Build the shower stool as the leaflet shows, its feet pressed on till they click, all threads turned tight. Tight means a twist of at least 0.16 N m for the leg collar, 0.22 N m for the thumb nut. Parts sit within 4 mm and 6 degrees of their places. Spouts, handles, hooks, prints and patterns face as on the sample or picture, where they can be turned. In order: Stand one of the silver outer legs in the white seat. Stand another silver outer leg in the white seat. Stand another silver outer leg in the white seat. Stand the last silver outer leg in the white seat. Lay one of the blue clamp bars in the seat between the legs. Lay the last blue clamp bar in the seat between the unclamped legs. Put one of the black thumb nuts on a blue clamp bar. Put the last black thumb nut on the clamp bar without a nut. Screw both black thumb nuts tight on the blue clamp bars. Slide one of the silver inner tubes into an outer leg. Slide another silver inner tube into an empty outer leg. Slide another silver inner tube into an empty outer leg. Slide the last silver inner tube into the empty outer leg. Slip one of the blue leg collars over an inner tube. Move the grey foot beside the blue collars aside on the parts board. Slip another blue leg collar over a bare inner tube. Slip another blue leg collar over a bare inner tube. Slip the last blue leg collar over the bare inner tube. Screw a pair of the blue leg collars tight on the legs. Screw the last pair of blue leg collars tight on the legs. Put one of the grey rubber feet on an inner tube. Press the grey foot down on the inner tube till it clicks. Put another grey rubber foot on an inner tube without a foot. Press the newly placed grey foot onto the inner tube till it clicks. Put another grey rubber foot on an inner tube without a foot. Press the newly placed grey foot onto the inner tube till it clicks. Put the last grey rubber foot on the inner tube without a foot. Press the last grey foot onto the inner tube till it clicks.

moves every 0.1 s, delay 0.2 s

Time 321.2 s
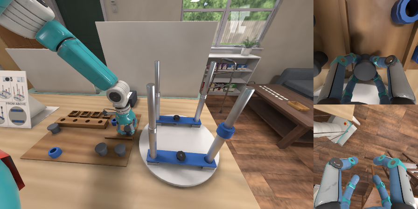C536 R616497223500600500585500447046t500470623i529500623m500530623r470500623e625449151 L465602335499600500433499575028t500520622i521500623m500479623r481500623e422490330 E532536

L500498499
hold
hold
hold
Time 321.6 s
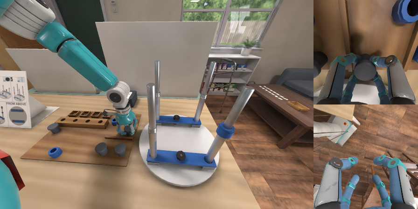C536 R616497223500600500585500447046t500470623i529500623m500530623r470500623e625449151 L465603335500600500433499575027t500520622i521500623m500479622r481500623e422491330 E532536

hold
hold
L499499500500501500500t500495498i491500497m500508497r509500497
Lt500499500i498500500m500502500r502500500
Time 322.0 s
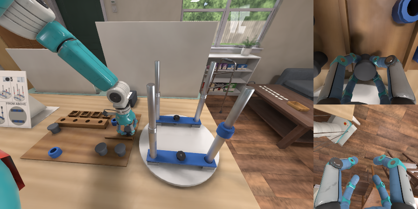C536 R616497223500600500585500447046t500470623i529500623m500530623r470500623e625449151 L465603335500600500433499575027t500520622i521500623m500479622r481500623e422491330 E532536

L499499500500502500500t500501500i501500500m500499500r499500500
L500499500500502500500t500502500i502500500m500498500r498500500
L500499500500502500500t500503499i503500499m500497499r497500499
L500497499t500506500i506500500m500494500r492500500
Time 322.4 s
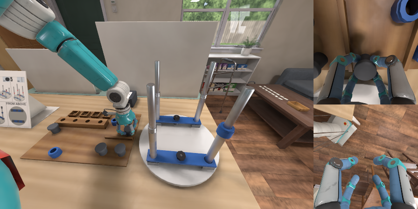C536 R616497223500600500585500447046t500470623i529500623m500530623r470500623e625449151 L465603335500600500435500576031t500522623i523500623m500477623r479500623e422491330 E532536

L500489499500499500500t500515500i515500500m500485500r484500500
L500479500500496499500t500515500i514500500m500486500r484500500
L499471504500495498500t500511500m500489500
L498469506500493498500i505500500
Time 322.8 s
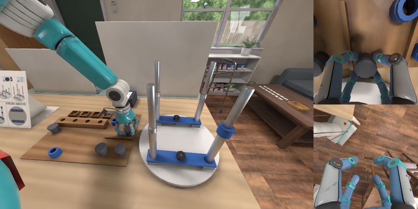C536 R616497223500600500585500447046t500470623i529500623m500530623r470500623e625449151 L465600335500600500435500576050t500532623i532500623m500468623r469500623e422489330 E532536

L498478505499489496500
L498490503499485493500
L498496502499484492500
L497497503499483492500
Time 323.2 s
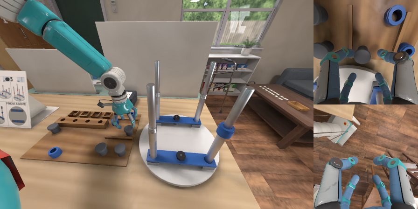C536 R616497223500600500585500447046t500470623i529500623m500530623r470500623e625449151 L465590337505600500425504566065t500539623i539500623m500461623r461500623e416482330 E532536

L498497503499483492500
L498497503499483492500
L499497503499483492500
L499497503499483492500
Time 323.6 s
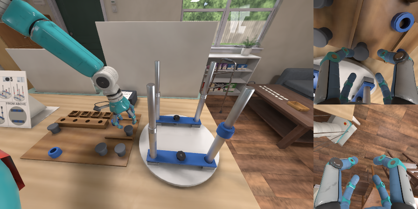C536 R616497223500600500585500447046t500470623i529500623m500530623r470500623e625449151 L465589338516599502412514545065t500540623i539500623m500461623r461500623e409482328 E532536

L498497503499483492500
L498497504499483491500
L498498504499483491500e489503494
L498498504499483492500
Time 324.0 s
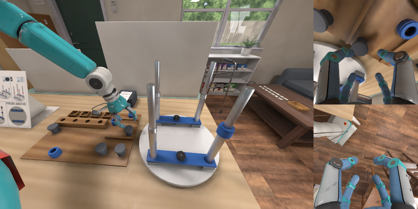C536 R616497223500600500585500447046t500470623i529500623m500530623r470500623e625449151 L464588340527596506406525521065t500540623i539500623m500461623r461500623e403483325 E532536

L498498504499483492500
L497498504499483492500
L498497503499483492500
L498497503499483492500
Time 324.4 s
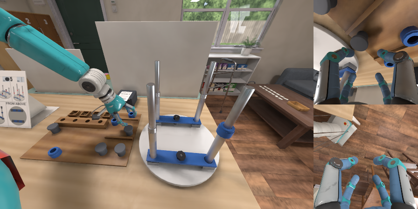C536 R616497223500600500585500447046t500470623i529500623m500530623r470500623e625449151 L464588342536592513407537497065t500540623i539500623m500461623r461500623e398485322 E532536

L498498504499483492500
L498498504499483492500
L498498504499483492500
L498498504499483492500
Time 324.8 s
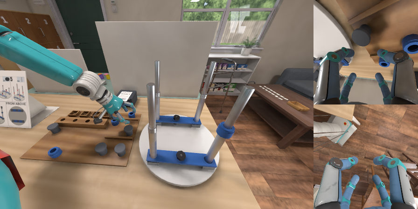C536 R616497223500600500585500447046t500470623i529500623m500530623r470500623e625449151 L463587344542588522416547473065t500540623i539500623m500461623r461500623e391490317 E532536

L499498504499483492500
L499498503499483492500
L498498504499483492500
L498498504499483492500
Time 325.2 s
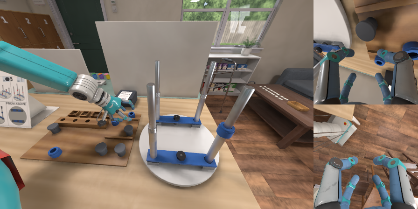C536 R616497223500600500585500447046t500470623i529500623m500530623r470500623e625449151 L463587346545583532431555453065t500540623i539500623m500461623r461500623e386496310 E532536

L499498504499483492500
L499498503499483492500
L498498504499483492500e497519482
L498498504499483492500e498519482
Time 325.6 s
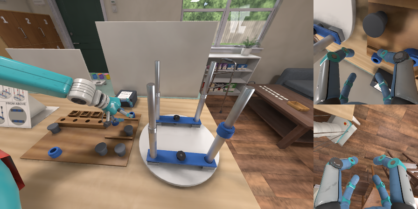C536 R616497223500600500585500447046t500470623i529500623m500530623r470500623e625449151 L463586348545579543452561437065t500540623i539500623m500461623r461500623e383504303 E532536

L499498504500483492500e500521482
L499498503500482492500
L499498503499482492500
L499499503499483492500
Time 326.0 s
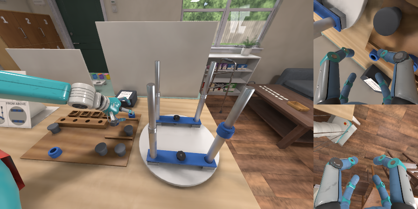C536 R616497223500600500585500447046t500470623i529500623m500530623r470500623e625449151 L462586350541574553477565427065t500540623i539500623m500461623r461500623e382512295 E532536

L499499504499484493500
L499499504499483493500
L499500504500483492500
L499501504500483492500e512520483
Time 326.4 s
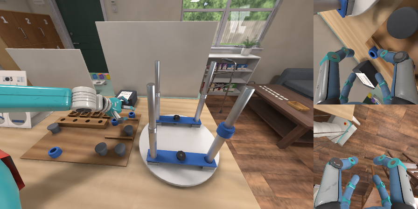C536 R616497223500600500585500447046t500470623i529500623m500530623r470500623e625449151 L462585352535571562504565424065t500540623i539500623m500461623r461500623e384521287 E532536

L498502504499483492500
L499502504499483492500
L499503504499483492500
L499503504499483492500
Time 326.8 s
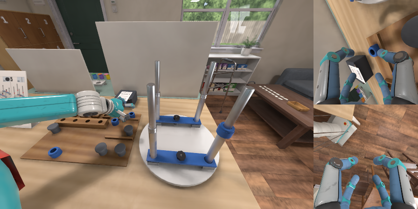C536 R616497223500600500585500447046t500470623i529500623m500530623r470500623e625449151 L461587354525567570534561429065t500540623i539500623m500461623r461500623e390532278 E532536

L499503503500483493500
L500503503500485494500
L500503503499488495500
L500501502500492496500e509505497
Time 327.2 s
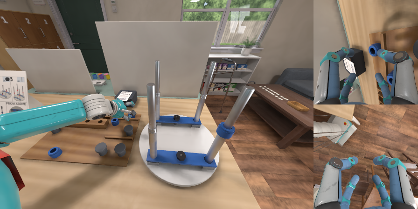C536 R616497223500600500585500447046t500470623i529500623m500530623r470500623e625449151 L461588356515566574555556438065t500540623i539500623m500461623r461500623e397538272 E532536

L499500501500496498500
hold
hold
hold
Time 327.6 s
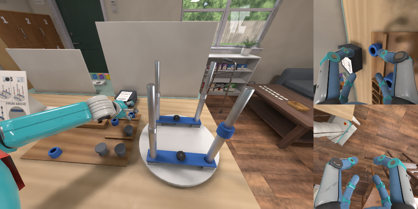C536 R616497223500600500585500447046t500470623i529500623m500530623r470500623e625449151 L461589357511566575563553444065t500540623i539500623m500461623r461500623e401541270 E532536

hold
hold
L501498500
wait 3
L504504505500498500500
L508510512500497500500
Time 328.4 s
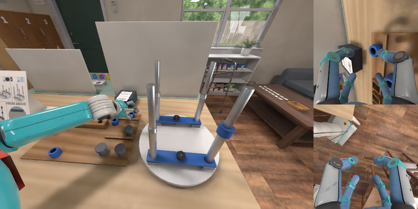C536 R616497223500600500585500447046t500470623i529500623m500530623r470500623e625449151 L461589357511566575563553444065t500540623i539500623m500461623r461500623e401541271 E532536

L508514517
L506515519500499500500
L503514517
L502511514
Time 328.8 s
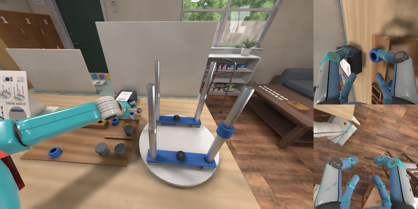C536 R616497223500600500585500447046t500470623i529500623m500530623r470500623e625449151 L464593362509566575565553445065t500540623i539500623m500461623r461500623e407543273 E532536

L501506508
hold
hold
hold
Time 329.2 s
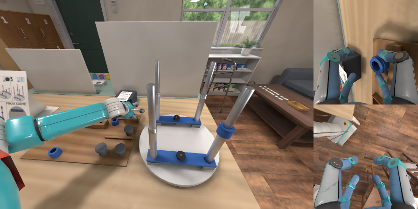C536 R616497223500600500585500447046t500470623i529500623m500530623r470500623e625449151 L465598368508566575565553446065t500540623i539500623m500461623r461500623e412543277 E532536

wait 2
L500500500
L500501500
L500502499
hold
